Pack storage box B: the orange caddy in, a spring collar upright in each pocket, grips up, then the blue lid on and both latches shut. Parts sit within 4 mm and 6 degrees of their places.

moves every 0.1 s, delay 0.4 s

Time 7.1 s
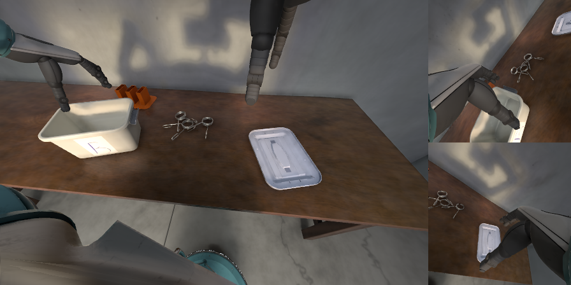C551 R516523300500600500537500593096t515488623i521606624m504606625e576485253 L417550330500600500463500407096t515512623i521394624m504394625e371549268 E523550

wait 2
L500501501
L500503501500500499500
L500505502499500497500e502505501
L501506503498500496500e502508502
L502508505499499496500e503509503
L503510506498499495500e502511501
L505511506498500494500e504513503
L507513507498501494500e505515504
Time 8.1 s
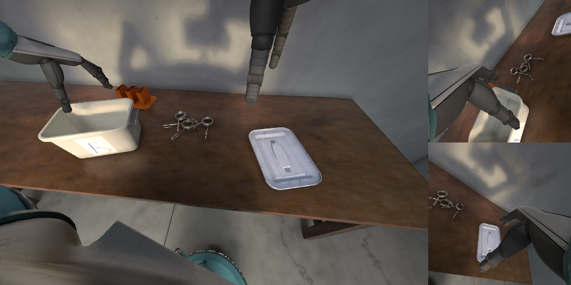C551 R516523301500600500537500593096t515488623i521606624m504606625e576485253 L417552331503600499463500407096t515512623i521394624m504394625e371551268 E523550

L510515509498501493500e507517506
L513516510497502492500e509518509
L517516511497503492500e511519512
L521516512497504492500e512519513
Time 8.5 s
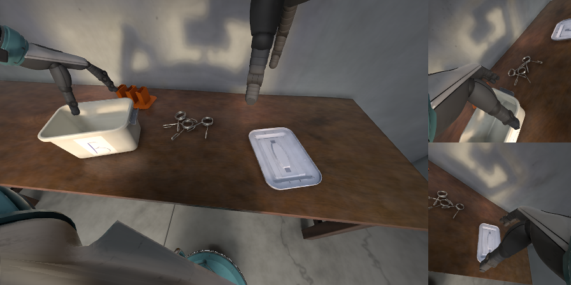C551 R516523300500600500537500593096t515488623i521606624m504606625e576484253 L419556333510599497463501407096t515512623i521394624m504394625e373556269 E523550

L526516513497505491500e515519516
L532515513498506491500e517519518
L537514513498507492500e519517520
L542511512498508493500e521515523
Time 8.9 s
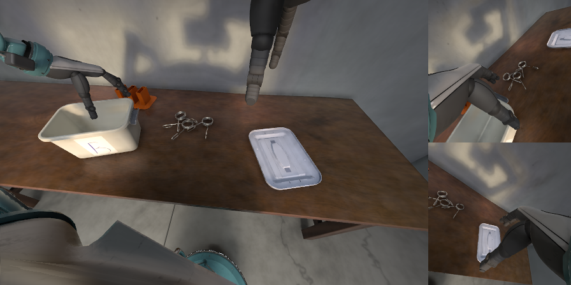C551 R516523300500600500537500593096t515488623i521606624m504606625e576485253 L426562337521597492460501408096t515512623i521394624m504394625e377564274 E523550

L546508511499509494500e523512525
L550506510500510494500e525509527
L553503508500511496500e527506528
L555501505501512497500e528501529
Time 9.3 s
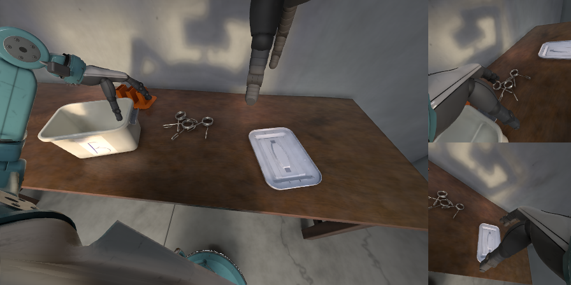C551 R516523300500600500537500593096t515488623i521606624m504606625e576485253 L440568343532594486452503413096t515512623i521394624m504394625e385571283 E523550

L556498503502513498500e528497528
L555496500503513500500e528493528
L553494498504512502500e528489527
L550494496505512503500e527486525
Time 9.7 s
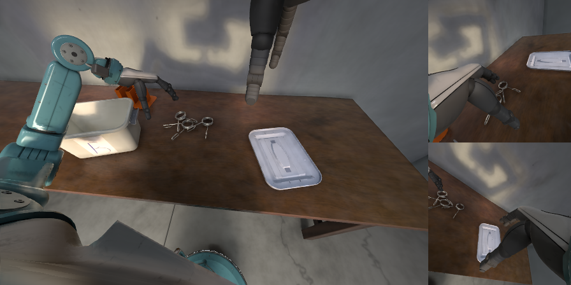C551 R516523300500600500537500593096t515488623i521606624m504606625e576484253 L462570347535591480439506421096t515512623i521394624m504394625e396573295 E523550

L547493494506511504500e525483523
L543494493507510504500e524481521
L539494493507510505500e522479518
L534495494507509506500e521477516
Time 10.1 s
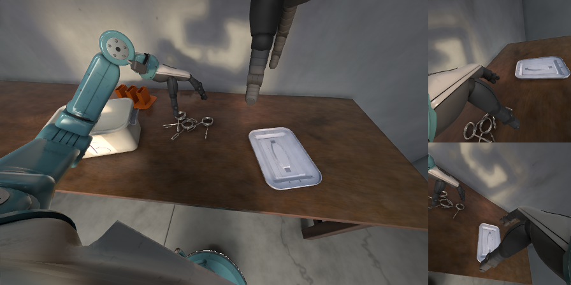C551 R516523300500600500537500593096t515488623i521606624m504606625e576484253 L485568347529593478425508434096t515512623i521394624m504394625e408568307 E523550

L529495494507507506500e519477514
L525497495507506506500e517478511
L521497497507506506500e515479509
L517497497507505506500e513480507
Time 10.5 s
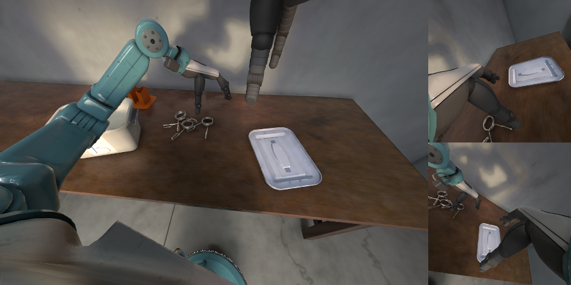C551 R516523300500600500537500593096t515488623i521606624m504606625e576484253 L502566344519597483415507448096t515512623i521394624m504394625e418559316 E523550

L513498498506503505500e511482506
L510498499505502504500e508485504
L507499500504502504500e506488503
L505499500503502503500e505491502
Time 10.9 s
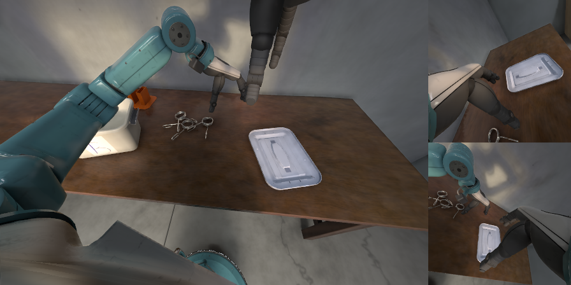C551 R516523301500600500537500593096t515488623i521606624m504606625e576485253 L512565343508599492410503456096t515512623i521394624m504394625e425550320 E523550

L503500500502501501500e503495501
hold
L500500500501500500500
hold
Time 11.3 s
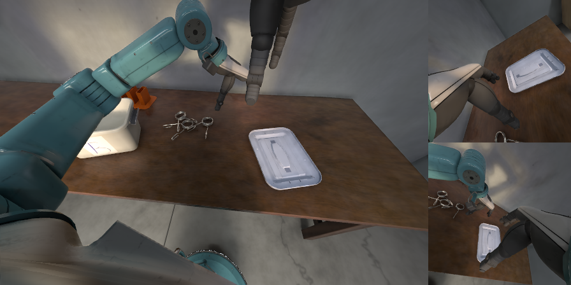C551 R516523300500600500537500593096t515488623i521606624m504606625e576485253 L515564343501600498409500459096t515512623i521394624m504394625e428544322 E523550

hold
B500500501
B501503506
B503509515
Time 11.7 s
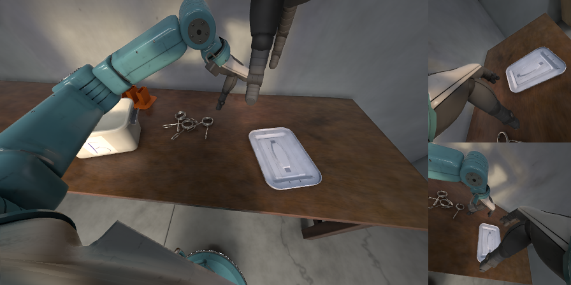C551 R516523300500600500537500593096t515488623i521606624m504606625e576485253 L516564343500600500408500460096t515512623i521394624m504394625e428544322 E523550

B505515526
B506520536
L499500500 B508525545
B509530552
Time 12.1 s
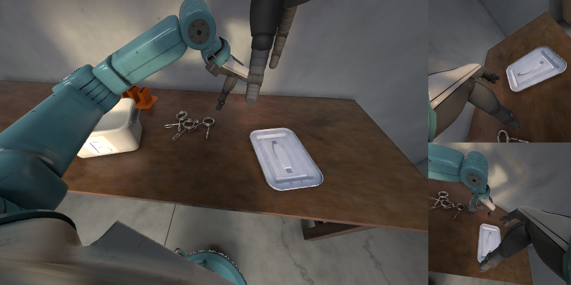C551 R516523301500600500537500593096t515488623i521606624m504606625e576485254 L516564343500600500408500460096t515512623i521394624m504394625e428544322 E523550

B510534560
B510538566
B511540571
B512542574
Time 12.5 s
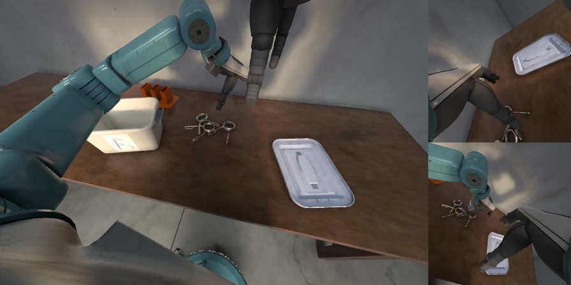C551 R516523301500600500537500593096t515488623i521606624m504606625e576485253 L516564343500600500408500460096t515512623i521394624m504394625e428544322 E523550

B512544577
B512545578
B511544578
B511543576
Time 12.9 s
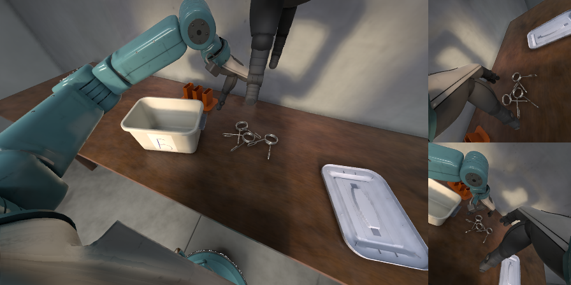C551 R516523300500600500537500593096t515488623i521606624m504606625e576485253 L516564343500600500408500460096t515512623i521394624m504394625e428544322 E523550

B511541573
B511538568
B510535562
B509532556
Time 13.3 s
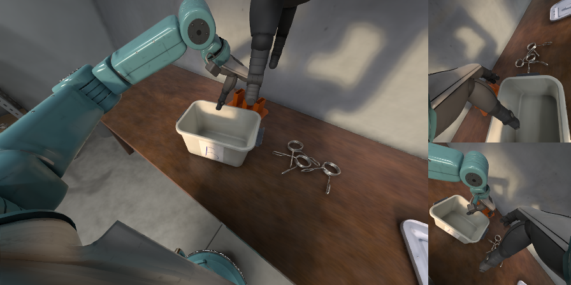C551 R516523300500600500537500593096t515488623i521606624m504606625e576485253 L516564343500600500408500460096t515512623i521394624m504394625e428544321 E523550

B508527548
B507522539
B505517530
B504511520
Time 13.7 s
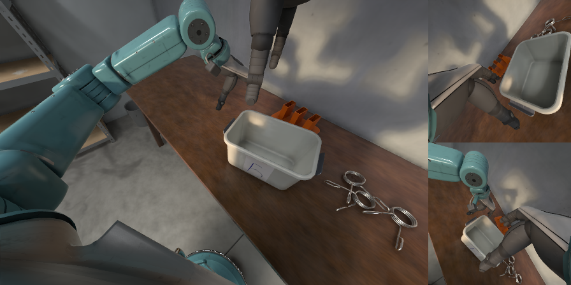C551 R516523300500600500537500593096t515488623i521606624m504606625e576485253 L516564343500600500408500460096t515512623i521394624m504394625e428544321 E523550

B502505510
hold
hold
hold
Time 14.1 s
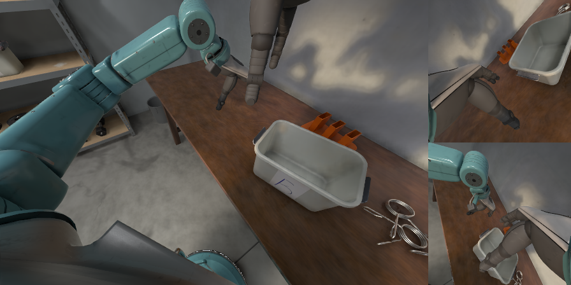C551 R516523300500600500537500593096t515488623i521606624m504606625e576485253 L516564343501600500408501460096t515512623i521394624m504394625e429544321 E523550

hold
hold
hold
E497500
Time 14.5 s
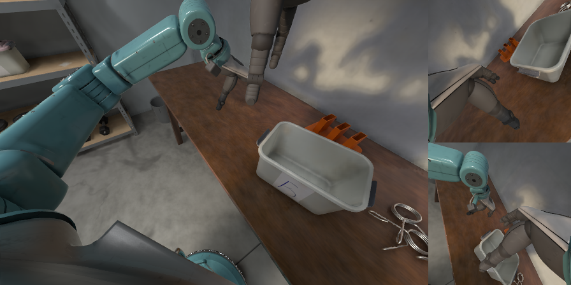C551 R516523301500600500537500593096t515488623i521606624m504606625e576485253 L516564343500600500408500460096t515512623i521394624m504394625e428544322 E523550

E482501
E454503
E420505
E390507
E368509
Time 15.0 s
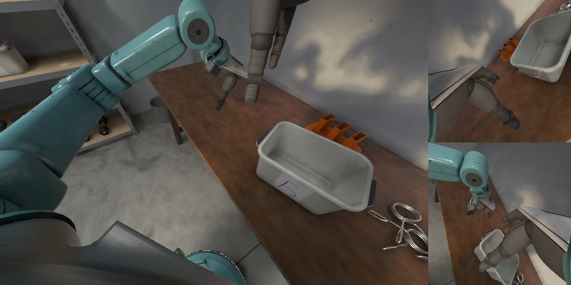C551 R515523301500600500535500594096t515488623i521606624m504606625e576485255 L514564343500600500409500458096t515512623i521394624m504394625e426544320 E521550

E359509
E362509
E378508
E405506
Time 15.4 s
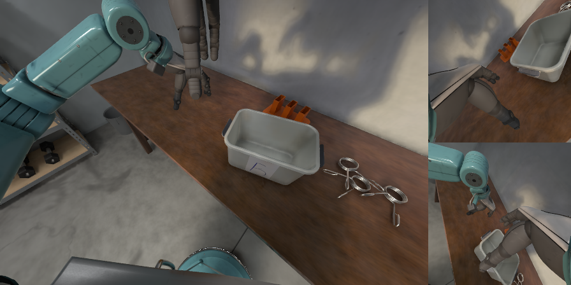C552 R490523302500600500502500600096t515488623i521606624m504606625e562484279 L474564342500600500429500430096t515512623i521394624m504394625e400543290 E502551

E441504
hold
hold
hold
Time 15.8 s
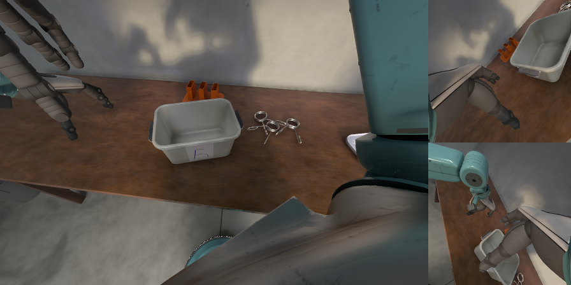C554 R449522282500600500442500582096t515488623i521606624m504606625e521483307 L413563305500600500484500401096t515512623i521394624m504394625e383542220 E465554

hold
hold
hold
R501506511500502501500t500501501i500499501m500498500
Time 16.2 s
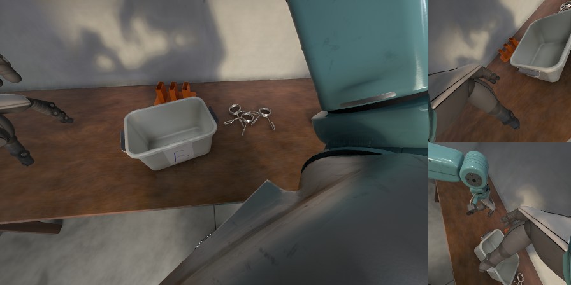C555 R444522277500600500434500575096t515488623i521606624m504606625e513483308 L405563296500600500494500400096t515512623i521394624m504394625e385542208 E460554

R503513524499504503500t500505501i500495501m500495500
R504520538498505504500t500504501i500495501
R505523547498507505500t500505501i500495501m500495500
R505525550498508505500t500504501i500498500m500499500
R505526551498508506500t500509502i500495501m500499500
R505527551498508506500t500502500i500499500m500499500
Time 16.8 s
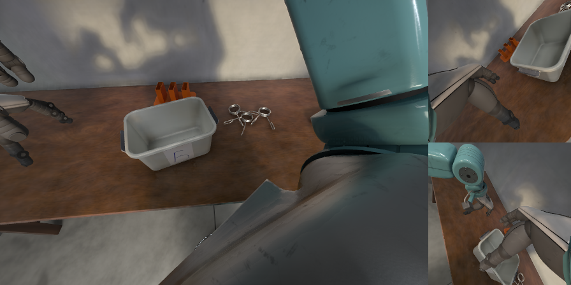C555 R444525283497600499437499578096t515491624i521602625m504603625e517487315 L405563296500600500494500400096t515512623i521394624m504394625e385542208 E460554

R505526550498508505500t500506501i500497501m500497500
R505526550498508505500t500509501i500495501m500495500
R505526550499507506500t500497499i500501499m500499500
R506527550499507506500i500503499
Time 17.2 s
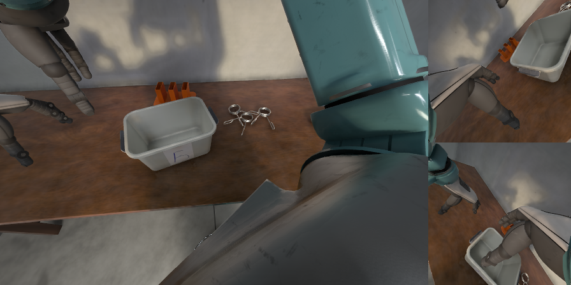C555 R445536305489599496446497584087t515497625i521597626m504601625e526497328 L405563296500600500494500400096t515512623i521394624m504394625e385542208 E460554

R506526550498508506500e523521512
R505526550498508505500
R505526550499508505500
R505526550499508506500
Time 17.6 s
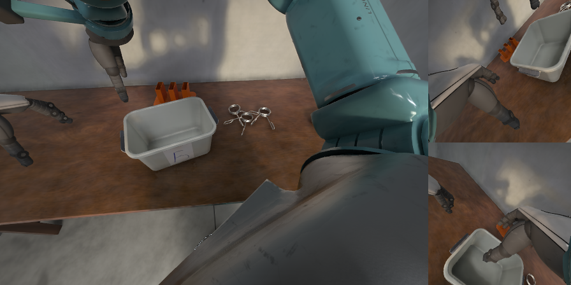C555 R447547326481598495456496590080t515501625i521595626m504597625e536507336 L405563296500600500494500400096t515512623i521394624m504394625e385542208 E460554

R505526550498508506500
R505526550498508506500
R505526550499508506500
R505527550499508506500
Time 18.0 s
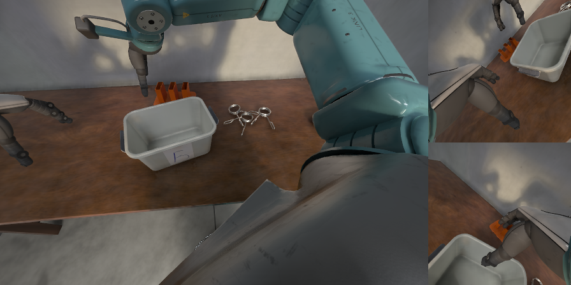C555 R449558347473596495467495594088t515496624i521598625m504598625e544516340 L405562296500600500494500400096t515512623i521394624m504394625e385542208 E460554

R505527549498508506500
R505527549498508506500
R505528549499508505500
R505528549499508505500
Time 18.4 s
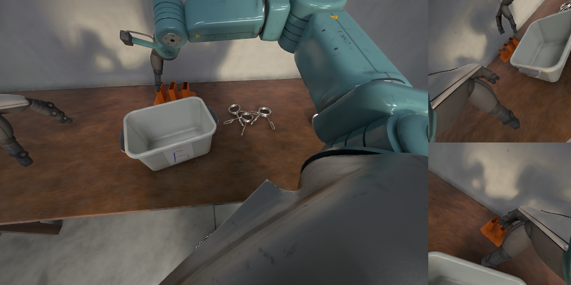C555 R450569369464593496479496598088t515495624i521598625m504598625e547525342 L405562296500600500494500400096t515512623i521394624m504394625e385542208 E460554

R504527547499507506500
R503523540499506505500
R502517531499505504500
R501510520499504503500
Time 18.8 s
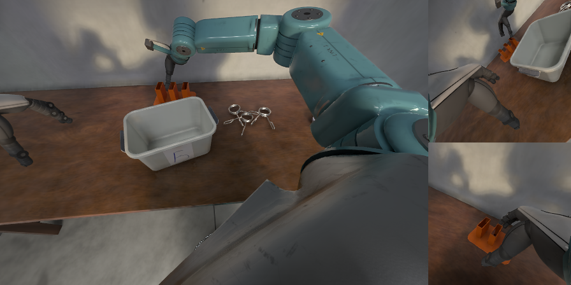C555 R452581390457590497490498599088t515495624i521598625m504598625e544533342 L405562296500600500494500400096t515512623i521394624m504394625e385542208 E460554

R501506511
R499502505
hold
hold
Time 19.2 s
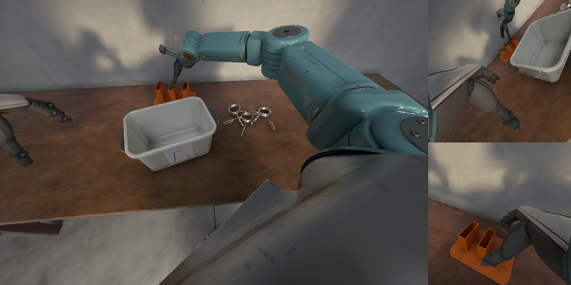C555 R453590406451587499498500600088t515495624i521598625m504598625e538539342 L405562296500600500494500400096t515512623i521394624m504394625e385542208 E460554

hold
hold
R498504500
R495509500
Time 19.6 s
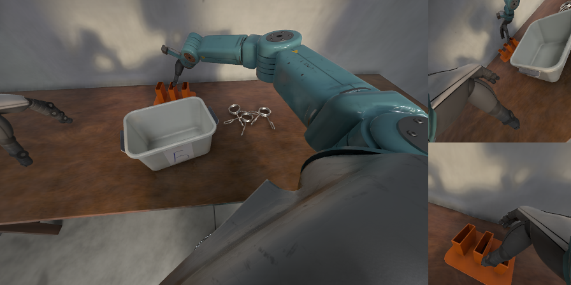C555 R453591408450587500499500600088t515495624i521598625m504598625e537539341 L405562296500600500494500400096t515512623i521394624m504394625e385542208 E460554

R492514500
R490516500
R489518500
R489518500
R490516500
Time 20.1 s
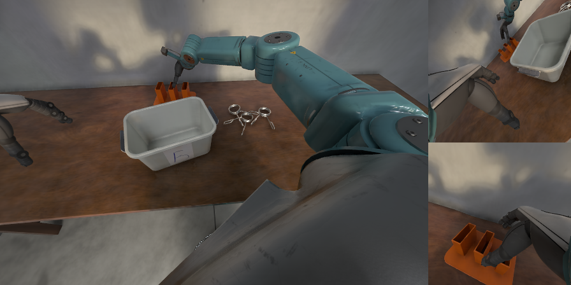C555 R452594408450587499499500600088t515495624i521598625m504598625e534541341 L405562296500600500494500400096t515512623i521394624m504394625e385542208 E460554

R493512500
R496507500
R498504500
hold
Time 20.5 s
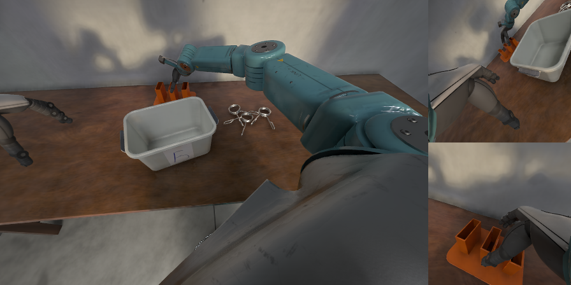C555 R447601408450587499499500600088t515495624i521598625m504598625e527546339 L405562296500600500494500400096t515512623i521394624m504394625e385542208 E460554

hold
hold
Rt500504500i500497500m500497500
Rt500506500i500495500m500495500
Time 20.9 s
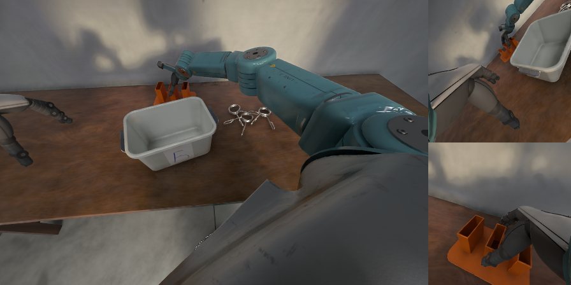C555 R446604408450587500499500600088t515495624i521598625m504598625e525547338 L405562296500600500494500400096t515512623i521394624m504394625e385542208 E460554

Rm500495500
Rt500505500i500496500m500495500
Rt500506500i500496500m500495500
Rt500506500i500495500m500495500
Rt500505500i500495500m500495500
Rt500501500i500495500m500495500
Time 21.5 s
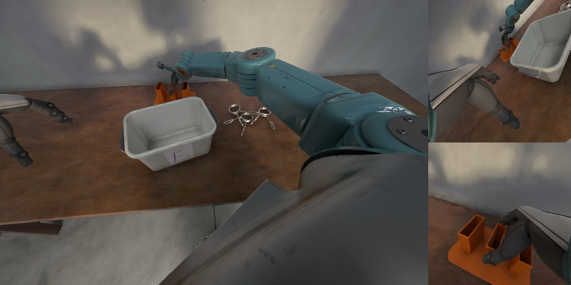C555 R446604408450587500499500600078t515501624i521593625m504594625e525547338 L405562296500600500494500400096t515512623i521394624m504394625e385542208 E460554

Rt500499500i500495500m500495500
Rt500504500i500498500m500499500
Rt500515500i500494500m500498500
Rt501525498i500489500m500495499
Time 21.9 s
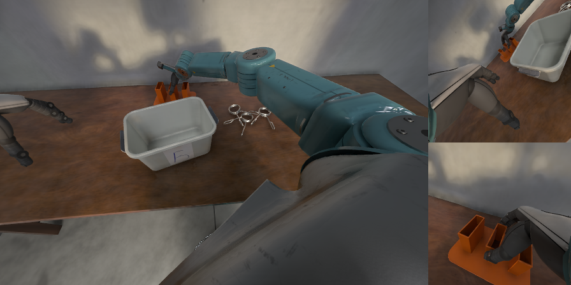C555 R446604408450587500499500600067t515506624i521588625m504588625e525547338 L405562296500600500494500400096t515512623i521394624m504394625e385542208 E460554

Rt501526497i500486499m500493499
Rt501525497i500484499m500491499
Rm500490499
hold
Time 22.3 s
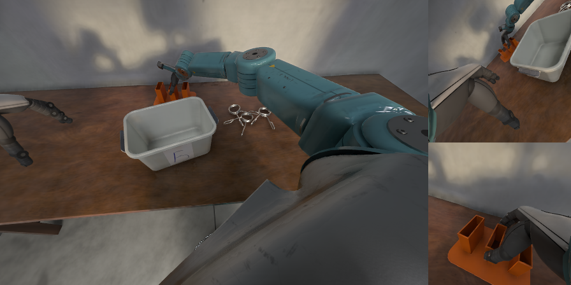C555 R446604408450587500499500600064t515508624i521586625m504587625e525547338 L405562296500600500494500400096t515512623i521394624m504394625e385542208 E460554

hold
R499491500
R500481499
R500468496
R503460492500499501500e519475506
R504455482500496501500e526471507
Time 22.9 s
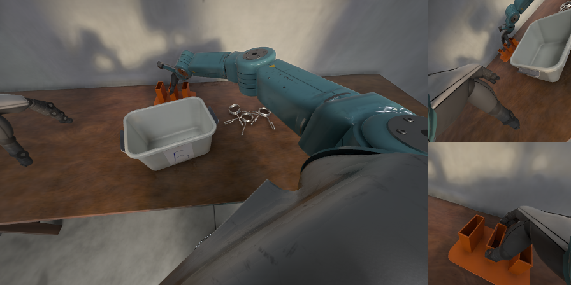C555 R446604408450587499499500600063t515509624i521586626m504587625e525546338 L405562296500600500494500400096t515512623i521394624m504394625e385542208 E460554

R506455473500495500500
R507456468500494500500t503525497i499484499
R507457467500494500500
R507461463499494500500
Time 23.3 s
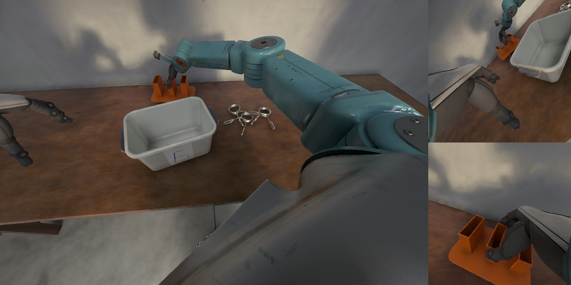C555 R446590405450586499498500600063t514509624i521586626m504587625e533537341 L405563296500600500494500400096t515512623i521394624m504394625e385542208 E460554

R508465459499494500500
R509473454500493500500
R510481451500492499500
R510489449499492499500
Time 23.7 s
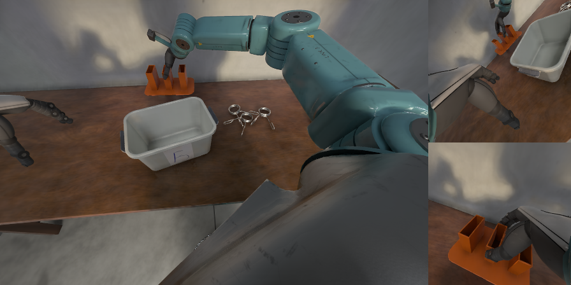C555 R449572392450586496490499600062t515509625i521586626m504587626e545528342 L405563296500600500494500400096t515512623i521394624m504394625e385542208 E460554

R510494448499492500500e520496497
R510497447499492500500e517497497
R510498447499492500500e515497497
R510498447500492500500e511497497
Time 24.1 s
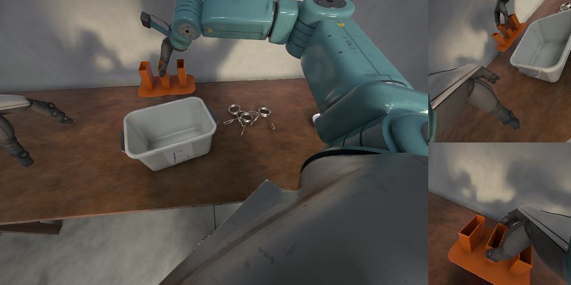C555 R453562372451587491481499598062t515509625i521586626m504586626e556524341 L405563296500600500494500400096t515512623i521394624m504394625e385542208 E460554

R510499448500492500500e508496497
R508499455499493500500
R507499465499495499500
R504499478499497499500
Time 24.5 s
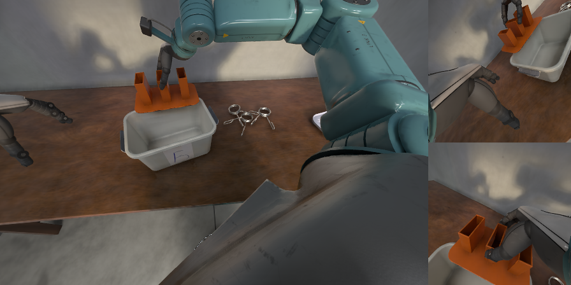C555 R458561350452586485470499595062t515509625i521586626m504586626e562523340 L405563296500600500494500400096t515512623i521394624m504394625e385542208 E460554

R502499488499498500500
hold
R500500498
hold
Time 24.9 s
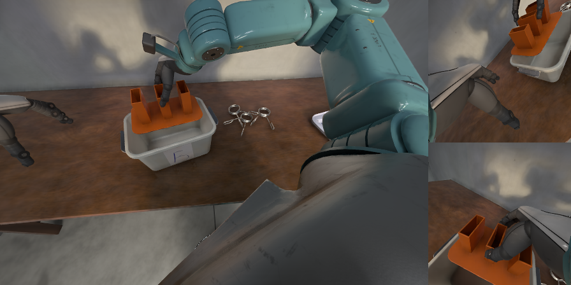C555 R462561332454587481462500593062t515509625i521586626m504586626e564522339 L405563296500600500494500400096t515512623i521394624m504394625e385543208 E460554

hold
hold
R500509499501500499500
R500521498
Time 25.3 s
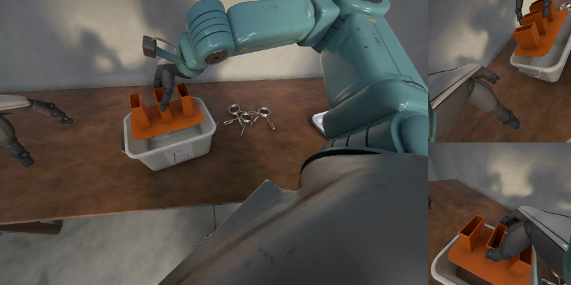C555 R462561330454586480461500592062t515509625i521586626m504586626e564523339 L405563296500600500494500400096t515512623i521394624m504394625e385543208 E460554

R500533499501499499500
R501541500500499499500
R501545500
R500546499e496519503
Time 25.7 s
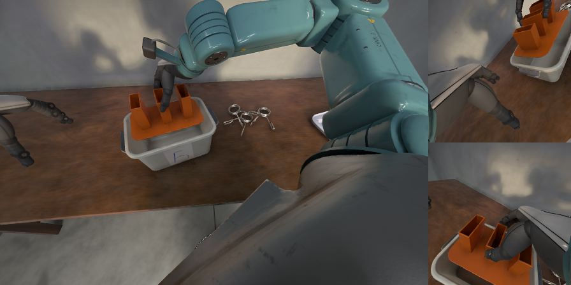C555 R462563330454587480461500592062t515509625i521586626m504586626e563523340 L405563296500600500494500400096t515512623i521394624m504394625e385543208 E460554

R500545500
R500543500
R501535500
R501527499
